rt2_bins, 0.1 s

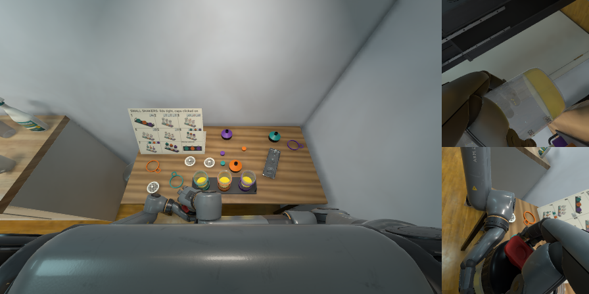R 240 120 1004, -2 -6 -100, 51 86 -6, 91, tips 18 -8 123, 28 98 126, 6 101 125, -17 95 121. L 255 98 877, 46 -86 -23, 89 45 8, 50, tips 21 -10 122, 27 -82 124, 6 -72 127, -15 -77 120. Base. Head 0 58. Camera 119 0 1656, 53 0 -85, 0 -100 0

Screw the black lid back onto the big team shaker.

0 129 128 128 128 125 107 53 128 128 128 128 128 128 128 128 128 128 128 128 128 128 128 128 128 128 162 128 128 128 128 128 128 128 128 128 128 128 128 128 128 128 128 128
